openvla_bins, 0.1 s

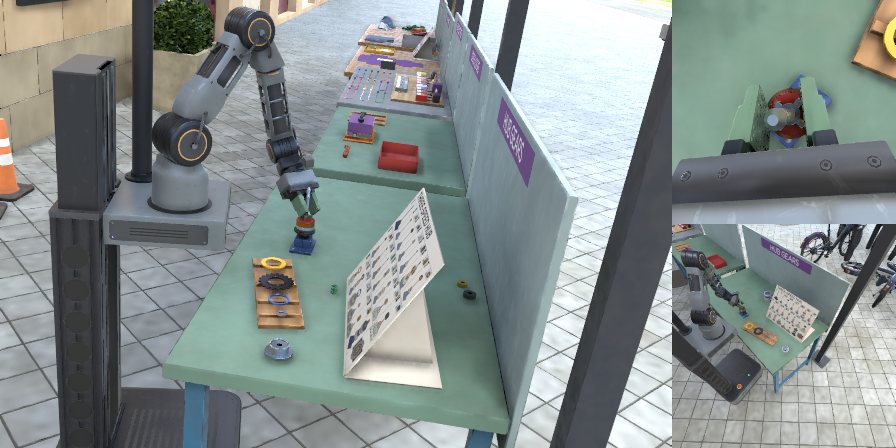R -73 -38 1826, 39 89 -23, -75 16 -65, 30. Base. Camera 1617, 11 -92 -37

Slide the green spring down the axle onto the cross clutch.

127 127 128 128 128 128 81 128 128 128
